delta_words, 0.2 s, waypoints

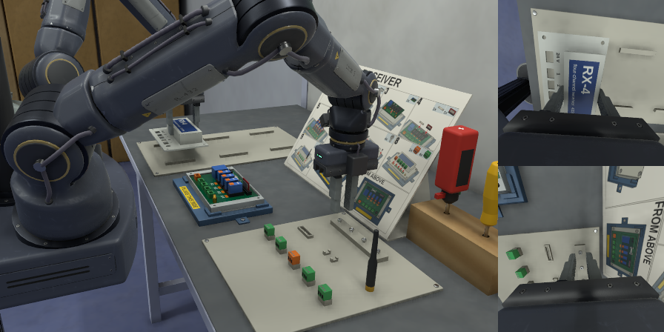R 179 396 800, 0 100 0, 93 0 37, 20. L -178 373 1217, 0 100 0, 92 0 38, 59. Base. Camera 443, 0 37 93, 100 0 0

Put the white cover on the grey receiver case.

R right 0 L right 6 up 8 near 9 close 10 B500500500
